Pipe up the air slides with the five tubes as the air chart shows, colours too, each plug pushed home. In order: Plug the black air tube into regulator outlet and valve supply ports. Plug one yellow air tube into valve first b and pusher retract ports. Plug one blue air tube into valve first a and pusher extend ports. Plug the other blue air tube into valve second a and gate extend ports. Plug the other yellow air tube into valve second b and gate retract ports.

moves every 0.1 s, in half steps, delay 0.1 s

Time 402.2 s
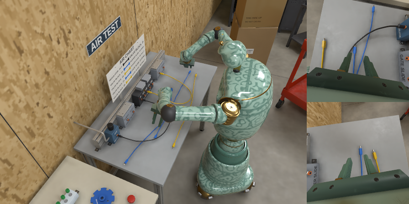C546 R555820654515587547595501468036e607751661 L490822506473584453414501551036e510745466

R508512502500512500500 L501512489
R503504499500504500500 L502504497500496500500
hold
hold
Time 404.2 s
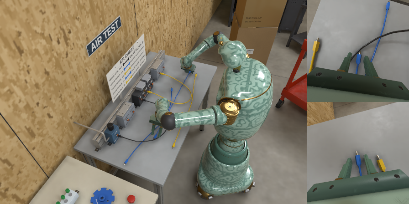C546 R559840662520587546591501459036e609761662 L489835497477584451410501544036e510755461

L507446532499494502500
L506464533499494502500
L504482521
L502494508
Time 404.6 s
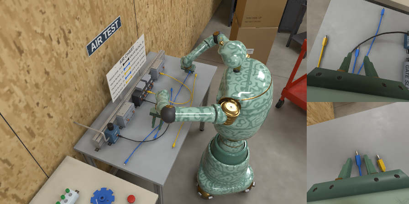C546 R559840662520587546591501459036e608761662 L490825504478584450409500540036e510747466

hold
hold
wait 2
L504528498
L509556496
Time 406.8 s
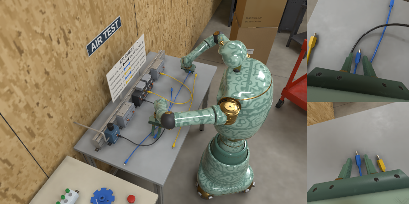C546 R559840662520587546591501459036e608761662 L488840498480584450408502540030e509757464

L498488492499500502506
L498464496
R501502498500500500500 L503442511501504503500
L511434525501506503500
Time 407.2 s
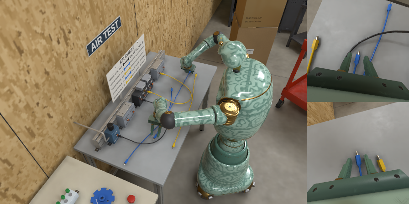C546 R559840662520586546591501459036e609761662 L487835498480584450408502540036e510755463

R501502498 L514444531499506502500
L514464531500506500500
L509482521
hold
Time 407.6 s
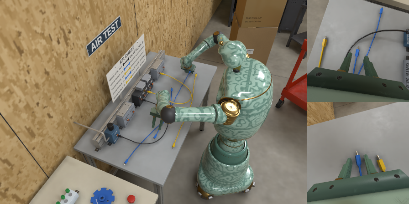C546 R559840662520586546591501459036e608761662 L490825504476584452410501544036e510747466

hold
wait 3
L500502500
hold
hold
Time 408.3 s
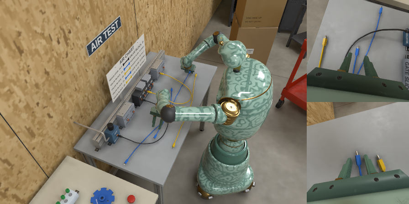C546 R559840662520586546591501459036e608761662 L490825504477584451410501544036e510746466

hold
L502528501500500500484
L502556501
L500564500
L500554500
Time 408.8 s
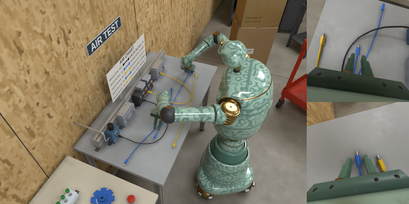C546 R559840662520586546591501459036e608761662 L490831505477584451410501544020e509750468

L502542501500502500500
L500526500
L500512500
L501504498500500500510
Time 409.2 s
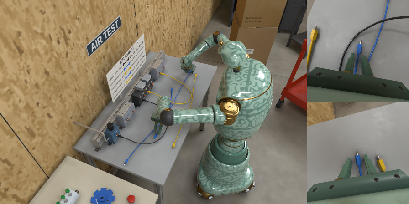C546 R559840662520586546591501459036e608761662 L490841505477584451411501545020e509757469

L503500499
L499500497
L491498483
L484498468
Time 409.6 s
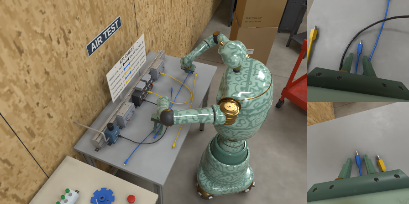C546 R559840662520586546591501459036e608761662 L490841504477584451411501545030e509757469

L485502466
L490504473
L496504484
L498504492499500502500
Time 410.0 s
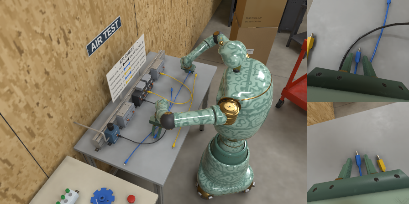C546 R559840662520587546591501459036e608761662 L488841498477584451411501545030e510757463

hold
hold
R503502499500500500464 L498504496500500500470
hold
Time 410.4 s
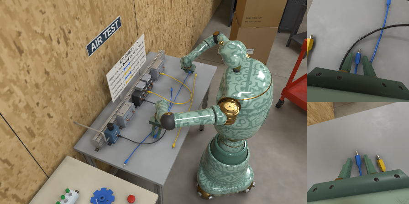C546 R559840662520587546591501459036e608761662 L487841498476584451411501545030e510757463

hold
hold
hold
hold
R497484498 L500486500
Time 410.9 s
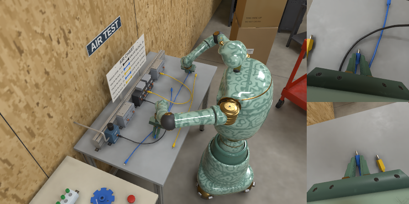C546 R560840662520587546591501459013e609761662 L487841498476584452411501545013e510757463

R494464494 L501466505
R491442492500492500500 L501442514500508500500
R489430491500482500500 L502430524500518500500
R481422494500474500500 L499422534500526500500
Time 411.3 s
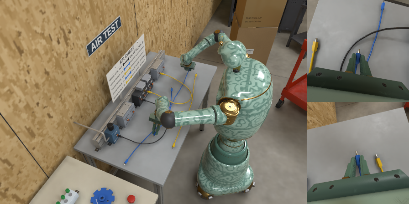C546 R558831661518587547593501464013e610758662 L487832500474584453413501549013e510753462

R475420495500468500500 L495420541500532500500
R470420497500464500500 L492420551500536500500
R464424498501462498500 L491426560500538500500
R461434501501464498500 L491434568500536500500
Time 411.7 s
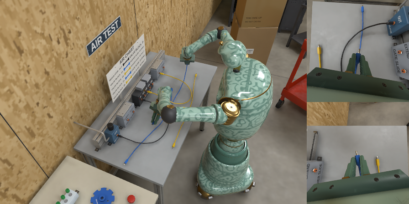C546 R552814660505587550599501488013e613752663 L486815510463584461427501569013e511744463

R458444501500464500500 L489442576500536500500
R457456503500464500500 L488456585500538500500
R454468504500464500500 L490468591500538500500e496512548
R453482501499462502500e494502499 L490482594502536501500
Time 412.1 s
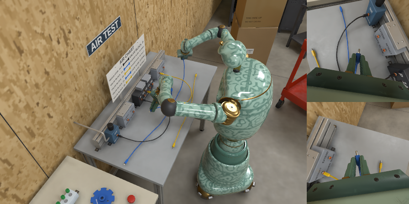C546 R543802660492586550599500515013e613749663 L483804527455584472449502586013e511739471

R453496501499462502500e496506500 L492498595502536501500
R456508500501462503500e496514500 L496512597502538501500
R460522498501464503500e496518500 L499524594502538501500
R463534497499464502500 L501534591502536501500
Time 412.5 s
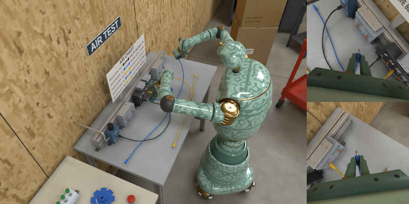C546 R533802661479586546591500542013e612750663 L482805548449585485475502597013e510745483

R465544496500462500500 L502546586502536501500
R467552497499462502500 L501554579502538501500
R468556496499462502500 L502556573502538501500
R473554494499462502500 L502554561503538502500
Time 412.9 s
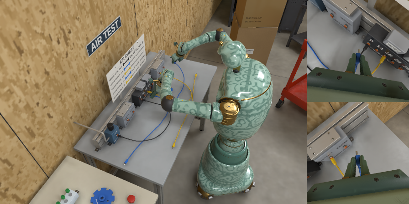C546 R525812660467587538576500565013e611756663 L482815566447585499502502600013e511756494

R478552494499462502500 L501552551503538502500
R480546495499464502500 L498548540502538501500
R483540497500464500500 L495540529502536501500
R485532498500470500500 L494532519503530499500
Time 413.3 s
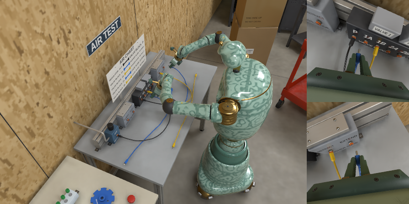C546 R519823660458586527555500584013e611761663 L482825577449585514530502595013e513766497

R488522500499478502500 L493524512503522499500
R495512501499488502500 L495514504500512500500
R500504500
hold
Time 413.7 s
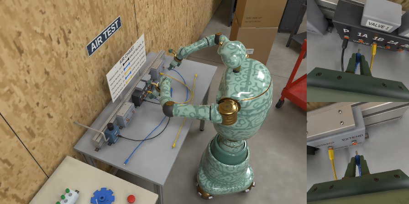C546 R517827660454586521542501591013e612764663 L481829579452585522543501590013e513770496

hold
hold
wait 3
R488498505 L487498506
R476498509 L475498511503498499500
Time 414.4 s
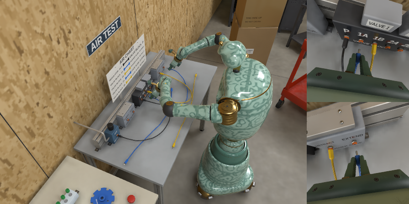C546 R517827660454586521542501591013e612764663 L481829579451585522543501590013e513770496

R475500511 L475498511
R483500509 L482498508
R487498506 L487498506
R488498505 L488498505
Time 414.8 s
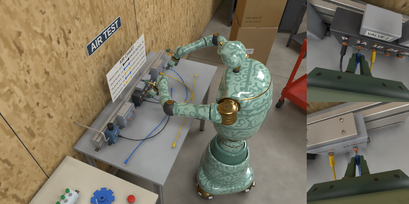C546 R512827662454586521542501591013e608764662 L475829582452585522542500591013e514771499

R491498504502500501500 L492498502
L495498501
hold
hold
R491498504 L489498503
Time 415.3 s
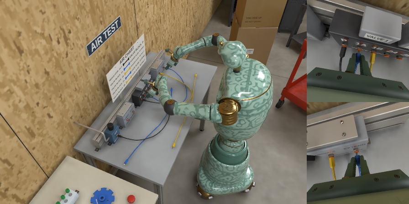C546 R511827662454586521542500591013e606764661 L475829582452585522542500591013e515771500

R483498509 L483498506
R481498510 L479498509
R481498510 L479498509
R481498510
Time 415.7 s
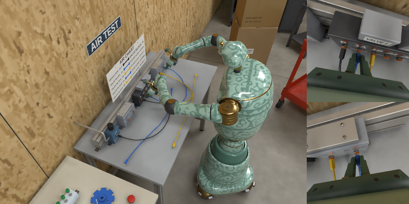C546 R510827663455587521542500591013e604765660 L473829583453586522542500591013e515771501

L485498505
hold
hold
R497498501 L495498501
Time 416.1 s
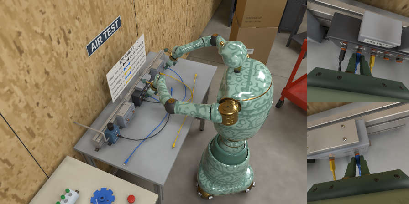C546 R509827663455587521542500591013e604765660 L472829583453586522542500591013e516771502

R504498498 L504498498
hold
R504498498
hold
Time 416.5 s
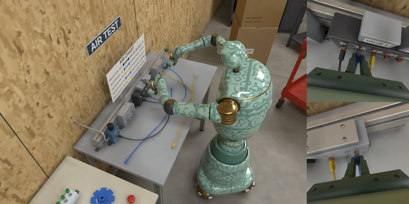C546 R509827663454586521542501591013e605765661 L472829583452585522542500591013e515771501

hold
hold
R504498498500500500516 L504498498500500500516
hold
hold
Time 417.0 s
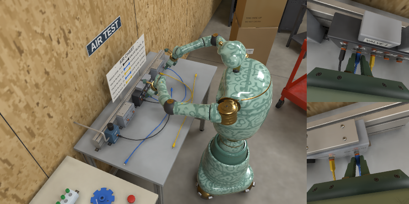C546 R509827663453586521542501591022e605765661 L473829583452585522542500591029e515771501

hold
R501494498 L501496498
R506478494e505484503 L503480490
R510460487 L505460480
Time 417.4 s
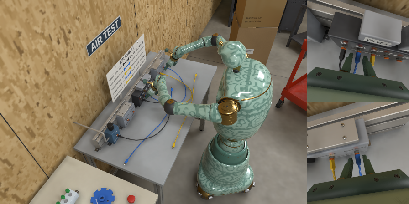C546 R509827663454586521542501591029e605764661 L473829583452585522542500591029e515771500

R511452472 L501450457
R512452459501500498507 L496450434500500500507e478464434
R511458449501506498500 L488456412500492500500
R510464446500514500500 L481466400498482499500
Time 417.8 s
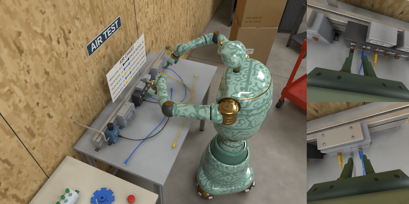C546 R512818658454586521542500591031e607760662 L473820574451584522542500591029e511765490

R509474443500524500500 L479476396498470499500
R508480442500530500500 L476480392498462499500
R507486444500532500500 L476486389498460499500
R508490445498530499500 L476490389498460499500
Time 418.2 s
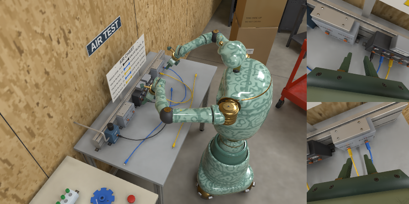C546 R514812645457586529556500583036e602756660 L469814552448585512523500597036e509760474

R507492447500530500500 L475494391498460499500
R506494446500532500500e447474472 L475496391498460499500
R506498446500532500500 L476498389499460497500
R506500446500532500500 L476500389501458498500e512486447
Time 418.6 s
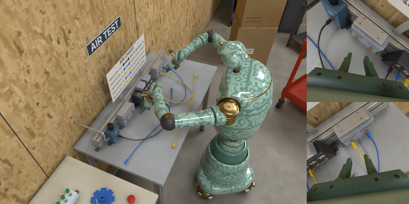C546 R515810634465586537574501567036e592752655 L463812529447585496494500600036e510757461

R507502447501532498500 L475502391500458500500
R507502447500532500500 L475504391498460499500
R507508447500532500500 L475508391498460499500
R506510448500532500500 L475510394498460499500
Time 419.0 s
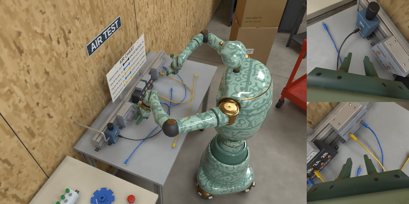C546 R517811622475586545588501548036e581747647 L457813505451585481464500593036e513756449

R506512448500532500500 L475512394498460499500
R506514448498530499500 L477514395500460500500
R506518453498530499500 L478518398500460500500
R505522459500532500500 L478522405500462500500
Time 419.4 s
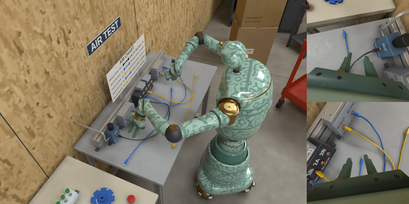C546 R518814611486586549597501526036e570744636 L452816482459585467438501579036e516757441

R505524466500532500500 L482524418500462500500
R508526474500530500500 L485526429500462500500
R507530488500524500500 L489528450500468500500
R505528496500518500500 L492528466498476499500
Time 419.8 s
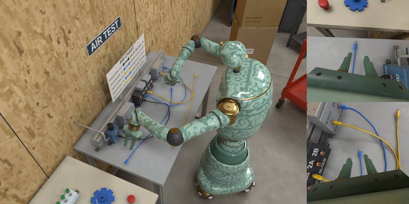C546 R519819603498586552600501502036e563744626 L447821463471586457418501557036e517759439

R503518499500510500500 L497516482498488499500
L500504496499496502500
hold
hold
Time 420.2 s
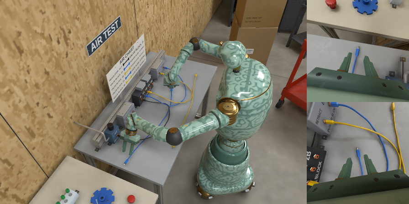C546 R519823603503586552600500493036e561747624 L446825459476585454412501548036e516761441

hold
hold
R501518514 L494518487500502500500e499502502
R502536529 L486536476
R502548533498498499500 L486546476500502500500
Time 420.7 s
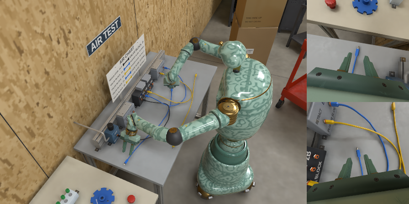C546 R519825604503586551600501493036e562748625 L446827458476585454412501548036e516762441

R502550529 L489548480
R502546520 L493546484502504501500
R501538510 L496538491
R501528503 L499528497
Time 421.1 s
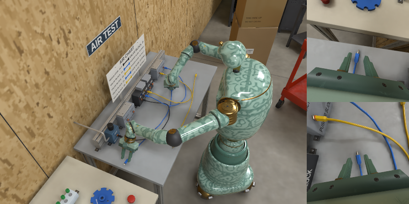C546 R519835610503586551600500494036e563756628 L443837453475585454413501549036e516767443

R502520501 L502520501500500500500
R503510499
hold
L500504500
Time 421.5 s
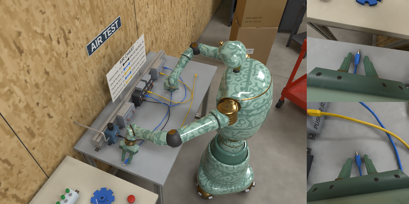C546 R519840611503586551600500494036e563759628 L443841453475585454413501550036e516769444

hold
hold
R500502500500500500463 L501504498500500500463
hold
L501504498
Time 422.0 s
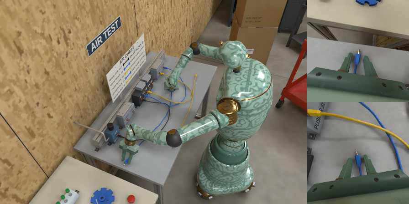C546 R519840610502586551600501494020e563759628 L443841453475585454413501550020e515769444

hold
R500500500 L500502500
R499484497 L501486503
R499464495500498500500 L503466506501502498500
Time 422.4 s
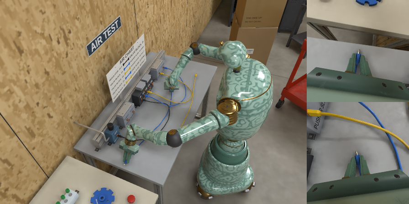C546 R519840610503586551600500494013e563759628 L443841453475585454413501550013e516769444

R496442491500492500500 L506440513500508500500
R495428488500486500500 L509426521500518500500
R491418488500478500500 L509418528500528500500
R485414487500472500500 L508416534500534500500e516460468
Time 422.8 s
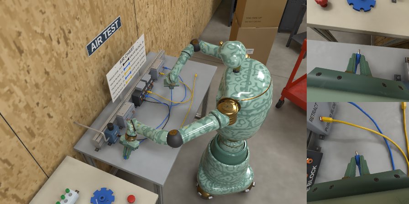C546 R518828609499586551600501500013e564751629 L444830456472585456417501556013e517764439

R482416487500470500500 L509416544500538500500e511460476
R478422490501470498500 L513420554500538500500
R474430490500470500500 L514430563500538500500
R469440489500470500500 L516442573501538498500
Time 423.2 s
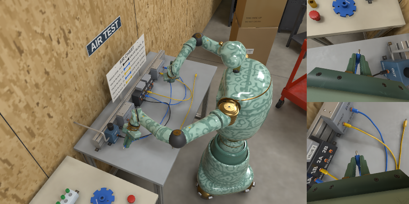C546 R515811606488586550597500522013e567742630 L446813465460585466436501577013e519756434

R467458490500470500500 L519458584501540498500
R462476490500468500500 L521476593500540500500
R464498491499468502500 L520498594500538500500
R465516489499470502500 L520516594500538500500
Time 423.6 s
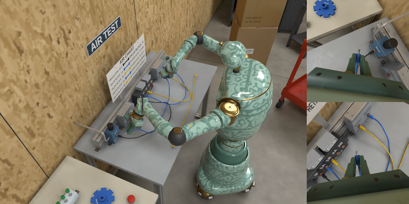C546 R507801604478586546590500544013e567740631 L450803483453586479461501592013e518753436

R466532487499470502500 L519532592500538500500
R467544488500468500500 L516542585502538501500
R469554489500468500500 L513552579502540501500e490524522
R471558490499468502500 L511556569502540501500
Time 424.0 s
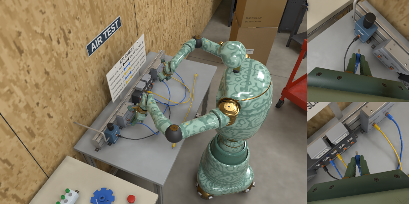C546 R499807601468586539577499564013e566749632 L453810503449586493489501599013e515757442

R475558491499468502500 L507558560501540498500
R478554494499470502500 L502552549501538498500
R480548495499470502500 L498546540502538501500
R483542497499470502500 L495540529502536501500
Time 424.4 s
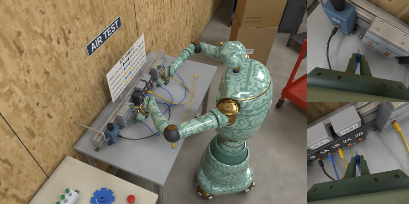C546 R493819600460586531560500580013e566760633 L455822516450586508518501598013e513763447

R487534499499474502500 L494532519502532501500
R490524501499480502500 L493522512502524501500
R495512501 L495510504502512501500
R498504499500496500500 L500502500500504500500
